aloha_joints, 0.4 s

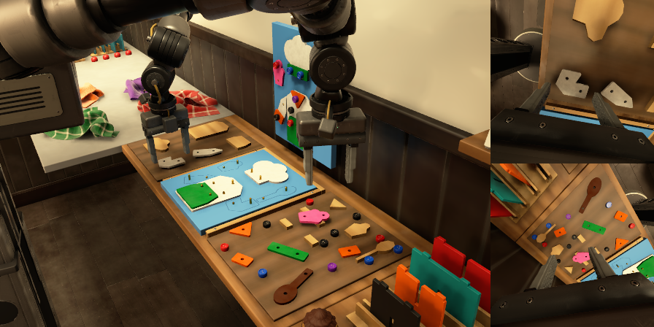R joints 108 37 -126 103 -62 8 82, 522 -311 168, 0 0 -100, -95 32 0, 60. L joints 83 16 -121 131 -68 -27 121, 314 155 46, 0 0 -100, 99 16 0, 79. Torso joints 894. Base. Camera 152 -964 607, 27 83 -48, 94 -34 -6
[1.441, 0.275, -2.118, 2.282, -1.192, -0.468, 2.114, 0.72, 1.877, 0.645, -2.207, 1.793, -1.083, 0.140, 1.435, 0.55, 0.894, 0.000, 0.000, 0.000]

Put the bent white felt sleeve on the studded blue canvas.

[1.392, 0.277, -2.130, 2.236, -1.178, -0.505, 2.069, 0.72, 1.877, 0.647, -2.207, 1.794, -1.082, 0.140, 1.434, 0.55, 0.894, 0.000, 0.000, 0.000]
